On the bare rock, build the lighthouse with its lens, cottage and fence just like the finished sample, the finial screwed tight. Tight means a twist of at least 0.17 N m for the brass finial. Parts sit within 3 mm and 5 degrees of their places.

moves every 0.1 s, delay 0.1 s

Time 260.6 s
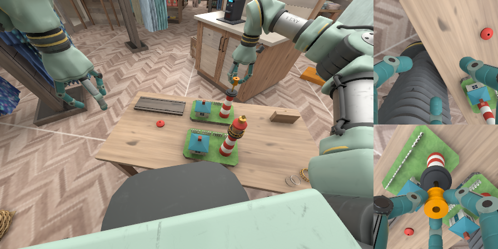C552 R557586382500600500497500400023t500481646i517509646m483509646e595536323 L427567326499600500511500599068t500542647i537479647m463479647e376526282

R500524498
R500516498
hold
hold
hold
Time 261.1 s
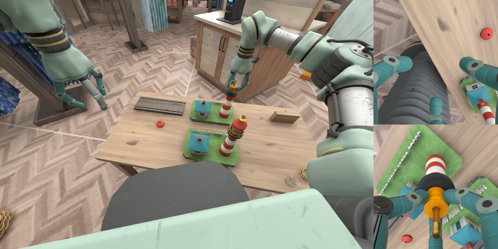C552 R557595382499600500497500400023t500481646i517509646m483509646e597542323 L427567326499600500511500599068t500542647i537479647m463479647e376526282

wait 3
R500500499
hold
hold
Rt500505498i492495496m508496496
Rt500499500i499500500m501500500
Rt500498500i501501500m499501500
Rt500497500i502501500m498501500
Rt500497500i503502500m497502500
Rt500497500i503502500m497502500
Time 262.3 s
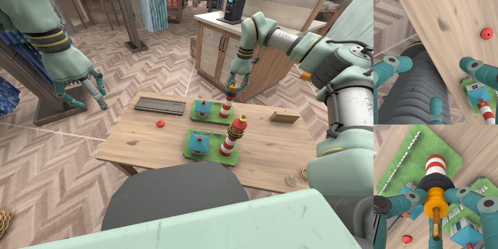C552 R557596382499600500497500400027t500478646i519510646m482510646e597542323 L427567326499600500511500599068t500542647i537479647m463479647e376526282

Rm497502500
Rt500498500i502501500m497502500
Rt500498500i502501500
hold
R500495499
R500488499t500499501m499500501
